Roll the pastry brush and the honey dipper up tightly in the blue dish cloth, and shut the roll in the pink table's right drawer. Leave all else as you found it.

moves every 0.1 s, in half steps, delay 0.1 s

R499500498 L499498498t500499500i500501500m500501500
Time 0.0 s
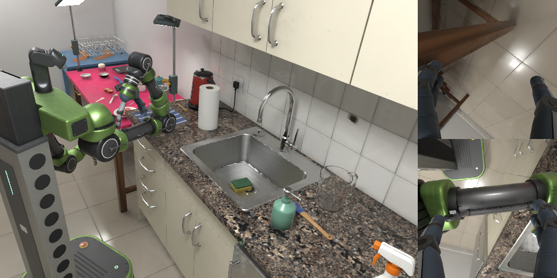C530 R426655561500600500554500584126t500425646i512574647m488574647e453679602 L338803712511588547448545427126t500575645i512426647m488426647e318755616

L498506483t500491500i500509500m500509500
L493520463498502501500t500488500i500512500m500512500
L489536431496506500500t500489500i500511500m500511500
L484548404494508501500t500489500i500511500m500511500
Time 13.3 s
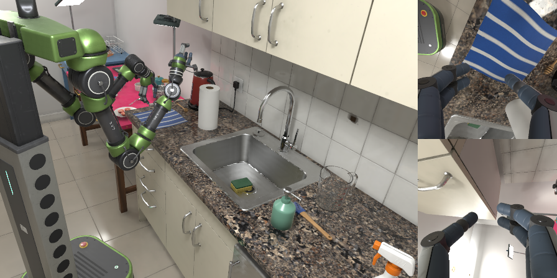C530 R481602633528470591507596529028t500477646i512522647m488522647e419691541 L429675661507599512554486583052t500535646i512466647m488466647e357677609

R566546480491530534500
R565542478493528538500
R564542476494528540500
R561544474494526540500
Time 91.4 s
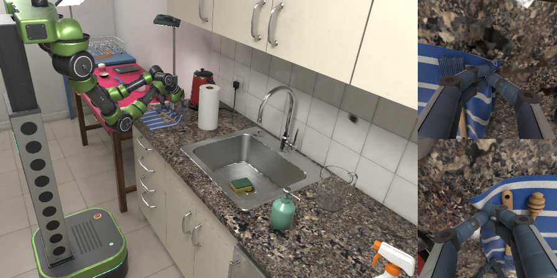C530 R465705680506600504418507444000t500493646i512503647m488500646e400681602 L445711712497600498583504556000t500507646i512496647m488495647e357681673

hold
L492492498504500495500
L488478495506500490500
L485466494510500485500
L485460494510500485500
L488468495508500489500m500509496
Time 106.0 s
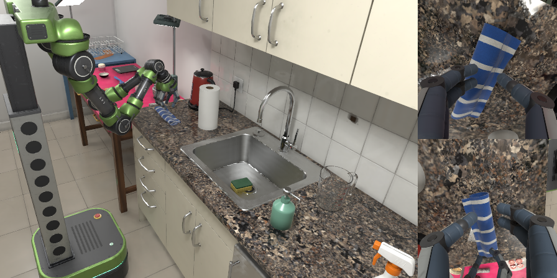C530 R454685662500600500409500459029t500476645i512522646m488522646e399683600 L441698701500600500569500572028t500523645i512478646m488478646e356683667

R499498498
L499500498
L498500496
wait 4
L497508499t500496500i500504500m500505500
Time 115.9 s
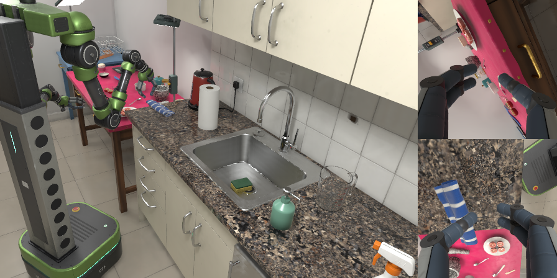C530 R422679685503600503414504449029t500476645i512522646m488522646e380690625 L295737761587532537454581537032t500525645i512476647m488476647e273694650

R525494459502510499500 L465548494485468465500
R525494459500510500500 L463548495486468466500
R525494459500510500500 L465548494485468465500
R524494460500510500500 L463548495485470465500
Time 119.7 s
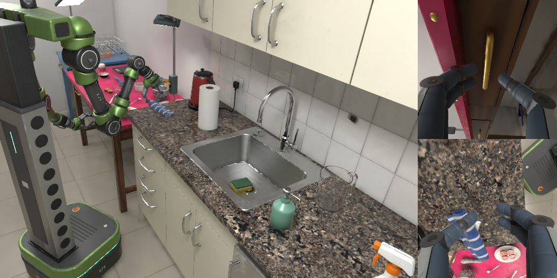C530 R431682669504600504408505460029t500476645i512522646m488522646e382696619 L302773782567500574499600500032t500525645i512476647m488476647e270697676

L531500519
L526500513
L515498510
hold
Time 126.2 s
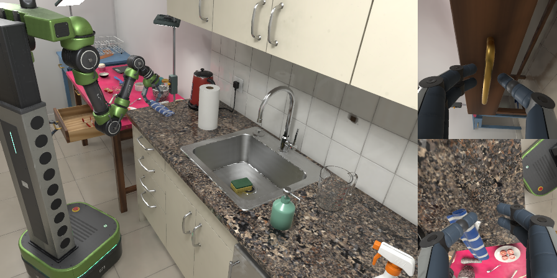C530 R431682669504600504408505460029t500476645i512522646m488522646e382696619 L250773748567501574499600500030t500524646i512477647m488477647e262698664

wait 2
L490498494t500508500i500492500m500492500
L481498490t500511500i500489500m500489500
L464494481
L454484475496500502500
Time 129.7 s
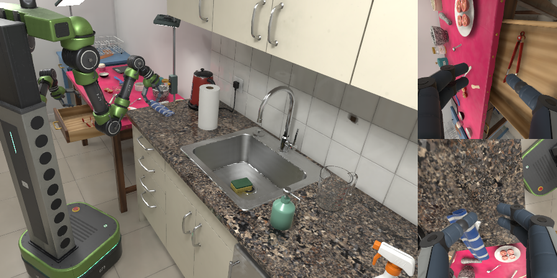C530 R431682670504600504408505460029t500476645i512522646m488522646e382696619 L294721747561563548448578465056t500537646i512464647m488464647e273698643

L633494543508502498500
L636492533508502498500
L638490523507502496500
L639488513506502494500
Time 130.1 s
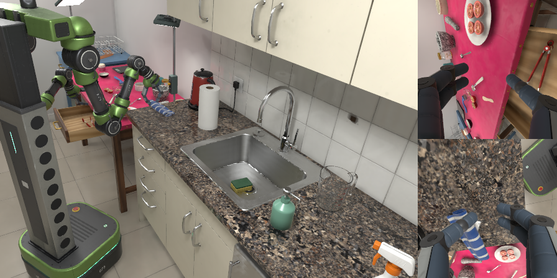C530 R431682669504600504408505460029t500476645i512522646m488522646e382696619 L315721754562561550447579468056t500537646i512464647m488464647e271699651

L639486504506502494500
L639484492507502492500
L639482483507502492500
L636484474507502492500
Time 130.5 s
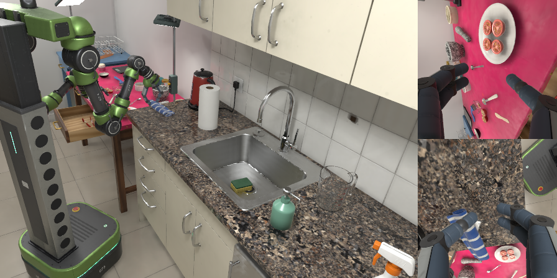C530 R431682669504600504408505460029t500476645i512522646m488522646e382696619 L338719754564558551449581471056t500537646i512464647m488464647e273699658

L635482467504502491500
L633482459504504491500
L629480452503504489500
L626480443503504489500
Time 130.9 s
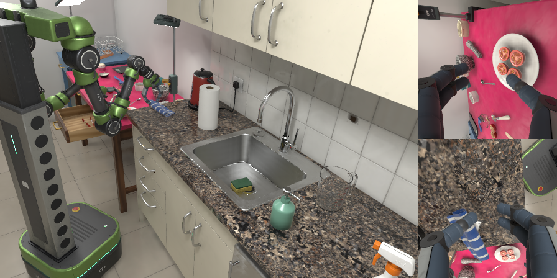C530 R431682669504600504408505460029t500476645i512522646m488522646e382696619 L360716749567553552453584474056t500537646i512464647m488464647e277699662

L622478436502504487500
L619480430502504487500
L615478423500504488500
L611480419500504488500
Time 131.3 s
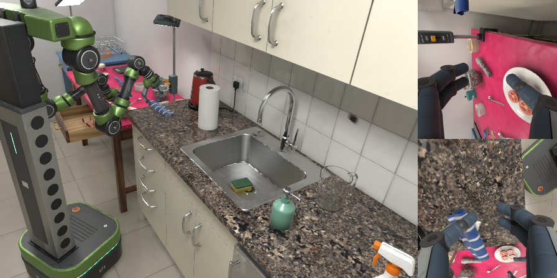C530 R431682669504600504408505460029t500476645i512522646m488522646e382696619 L380713739571548552458588476056t500537646i512464647m488464647e282698664

L605478413500504488500
L590480419499504489500
L572482431500504491500
L548488454
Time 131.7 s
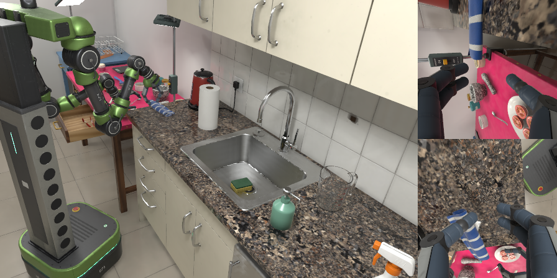C530 R432682669504600504408505460029t500476645i512522646m488522646e382696619 L397710725574544551463590477056t500537646i512464647m488464647e288697665

hold
L509496491499502498500
hold
hold
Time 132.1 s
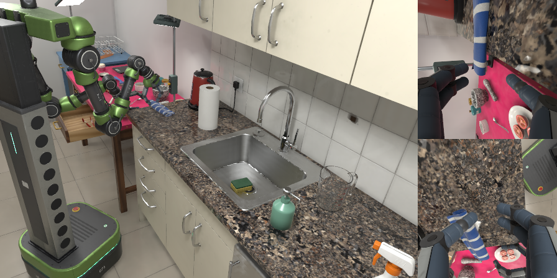C530 R432682669504600504408505460029t500476645i512522646m488522646e382696619 L401709721575543550464590477056t500537646i512464647m488464647e291697664

hold
hold
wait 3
L513502507
L528504514
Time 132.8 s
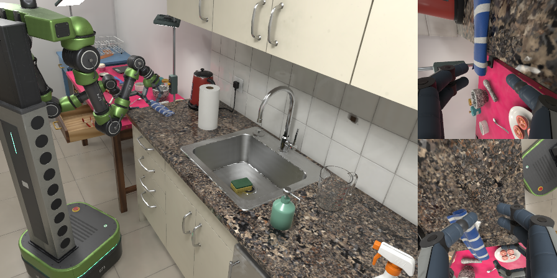C530 R432682669504600504408505460029t500476645i512522646m488522646e382696619 L402708721576543549464590477056t500537646i512464647m488464647e291697664

L545508523
L553510526
L552508529
L547508527
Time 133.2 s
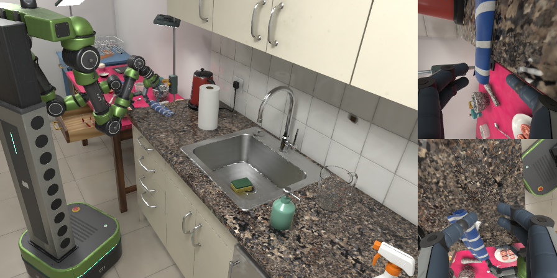C530 R432682669504600504408505460029t500476645i512522646m488522646e382696619 L409710725576543549464590477056t500537646i512464647m488464647e296695667

L539506526
L533506523
L522502515
hold
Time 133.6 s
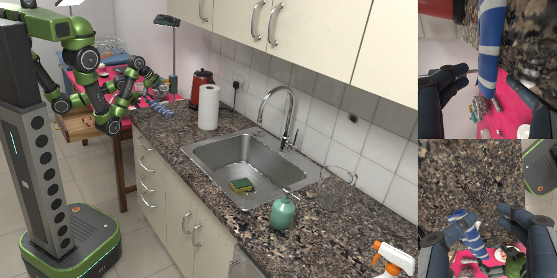C530 R432682669504600504408505460029t500476645i512522646m488522646e382696619 L416711729576543549464590477056t500537646i512464647m488464647e303693670

hold
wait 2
Lt500495500i500505500m500505500
hold
Lt500495500i500505500m500505500
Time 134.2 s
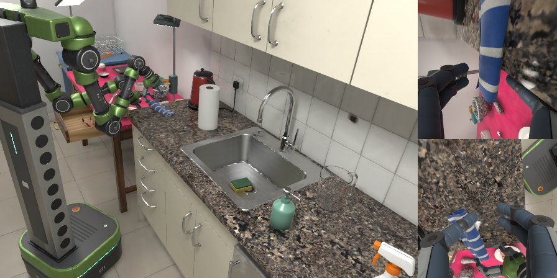C530 R432682669504600504408505460029t500476645i512522646m488522646e382696619 L417711729576543549464590477055t500537646i512465647m488465647e304692671

Lt500495500i500505500m500505500
Lt500494500i500506500m500505500
Li500506500m500505500
Lt500494500i500506500m500505500
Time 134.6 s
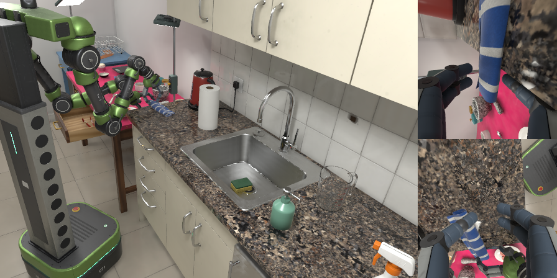C530 R432682669504600504408505460029t500476645i512522646m488522646e382696619 L417711729576543549464590477042t500530646i512471647m488471647e304692671

Lt500494500i500506500m500505500
Lt500494500i500506500m500505500
Lt500494500i500506500m500505500
Lt500494500i500506500m500505500
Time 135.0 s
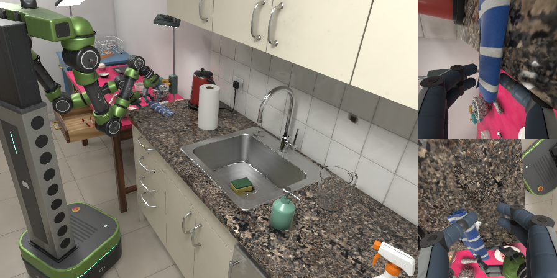C530 R432682669504600504408505460029t500476645i512522646m488522646e382696619 L417711729576543549464590477029t500523646i512478647m488476647e304692671

Lt500494500i500506500m500505500
Lt500494500i500506500m500505500
Lt500494500i500506500m500505500
Lt500494500i500506500m500505500
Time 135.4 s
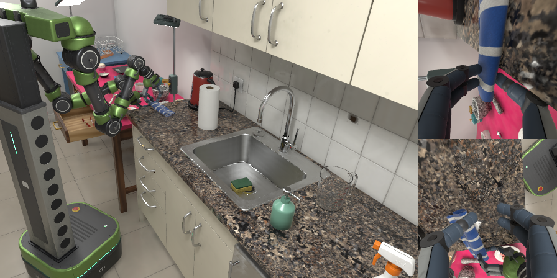C530 R432682669504600504408505460029t500476645i512522646m488522646e382696619 L417711729576543549464590477017t500517646i512484647m488482647e304692671

Lt500494500i500506500m500506500
Lt500493499i500508499m500506500
Lt500497498i500506498m500507499
Li500505498m500508499
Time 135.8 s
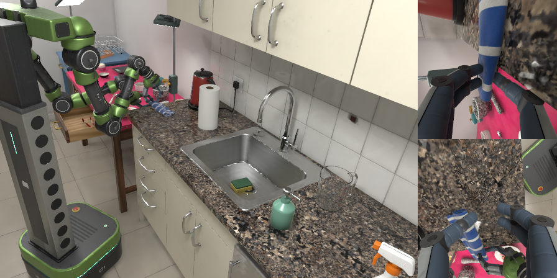C530 R432682669504600504408505460029t500476645i512522646m488522646e382696619 L417711729576543549464590477012t500514647i512485649m488485648e304692671

Lt500498498m500509498
Lt500496499i500506498m500504499
Lt500490496i500510496m500507496
Lt500484494i500514495m500511495
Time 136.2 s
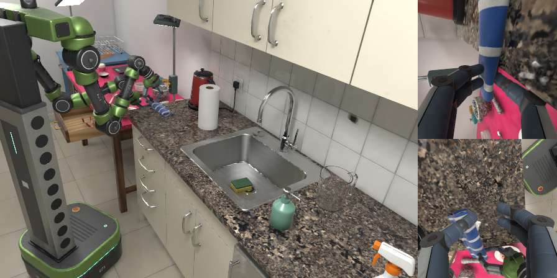C530 R432682669504600504408505460029t500476645i512522646m488522646e382696619 L417711729576543549464590477012t500516647i512486648m488488648e304692671

Lt500481491i500516493m500514493
hold
hold
Lt500484493m500515494
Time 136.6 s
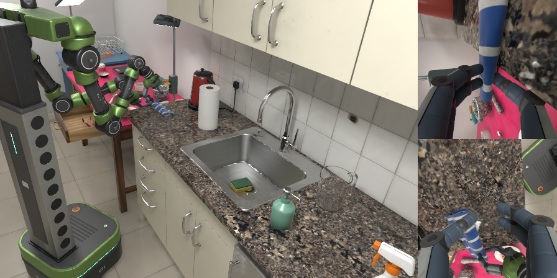C530 R432682669504600504408505460029t500476645i512522646m488522646e382696619 L417711729576542549464591477010t500513645i512486648m488487648e304692671

hold
hold
L497494499
L497486499
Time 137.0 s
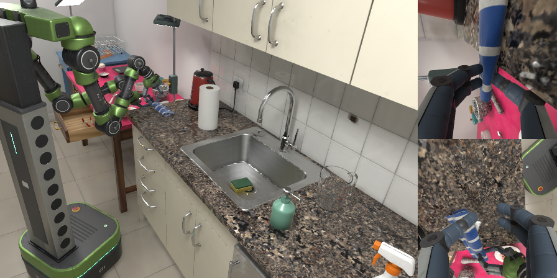C530 R432682669504600504408505460029t500476645i512522646m488522646e382696619 L417711729576542550465591477009t500512645i512485648m488486648e304692671

L497472499503500496500
L497458499505500493500
L497444499512500484500
L497432499516500475500
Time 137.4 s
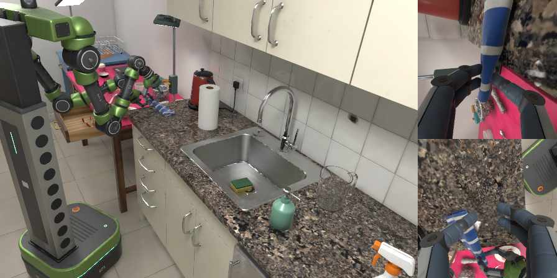C530 R432682669504600504408505460029t500476645i512522646m488522646e382696619 L417707729577540550466592478008t500511644i512486648m488486648e304692671

L497430499517500473500
L497434499518500474500
L498454496513500482500
hold
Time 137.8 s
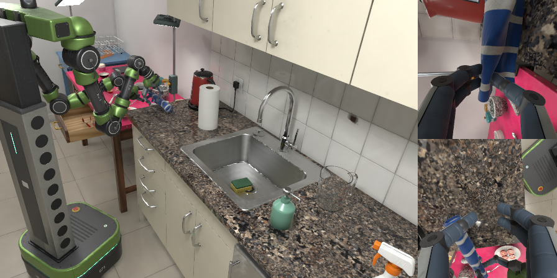C530 R432682669504600504408505460029t500476645i512522646m488522646e382696619 L417696730581525553479597487008t500511644i512486648m488486648e301693669

hold
L497496499
hold
hold
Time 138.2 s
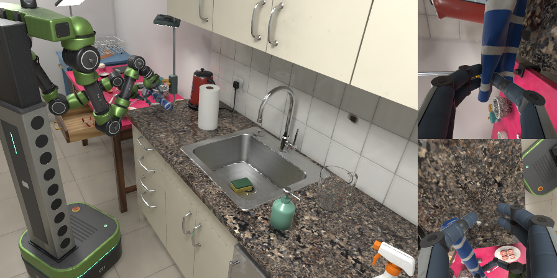C530 R432682669504600504408505460029t500476645i512522646m488522646e382696619 L417694729582521554482598489008t500511644i512486648m488486648e300694668

hold
hold
hold
hold
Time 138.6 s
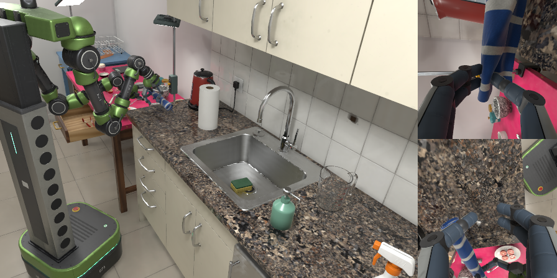C530 R432682669504600504408505460029t500476645i512522646m488522646e382696619 L417694729582521554482598489008t500511644i512486648m488486648e300694668

hold
hold
hold
hold
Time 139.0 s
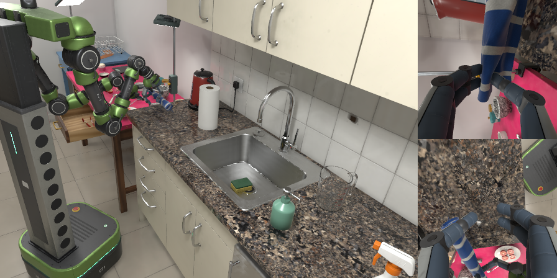C530 R432682669504600504408505460029t500476645i512522646m488522646e382696619 L417694729582521554482598489008t500511644i512486648m488486648e300694668

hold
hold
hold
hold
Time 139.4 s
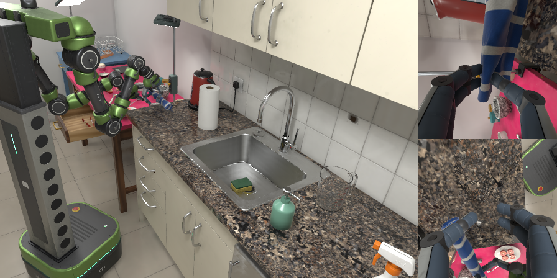C530 R432682669504600504408505460029t500476645i512522646m488522646e382696619 L417694729582521554482598489008t500511644i512486648m488486648e300694668

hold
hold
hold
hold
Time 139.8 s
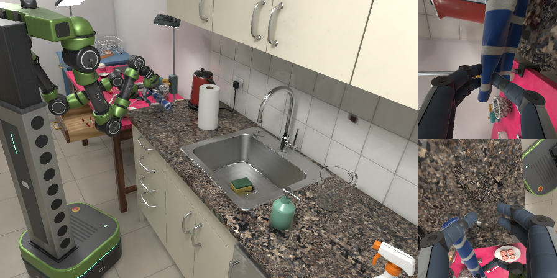C530 R432682669504600504408505460029t500476645i512522646m488522646e382696619 L417694729582521554482598489008t500511644i512486648m488486648e300694668

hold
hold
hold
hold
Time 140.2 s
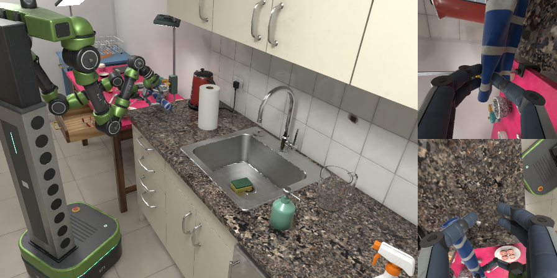C530 R432682669504600504408505460029t500476645i512522646m488522646e382696619 L417694729582521554482598489008t500511644i512486648m488486648e300694668

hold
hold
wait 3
L478498505
L451498511
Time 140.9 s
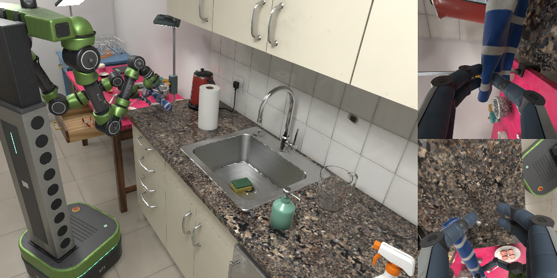C530 R432682669504600504408505460029t500476645i512522646m488522646e382696619 L417694729582521554482598489008t500511644i512486648m488486648e300694668

L414498522498498501500
L386496528
L368496533
L360498536498498501500
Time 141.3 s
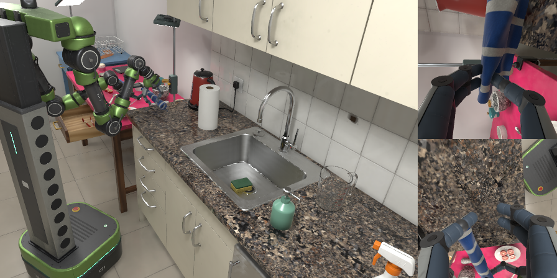C530 R432682669504600504408505460029t500476645i512522646m488522646e382696619 L406694732581522554482598488008t500511644i512486648m488485648e293696667

L358498537
L360498536498498501500
L360498536
L360496536498498501500
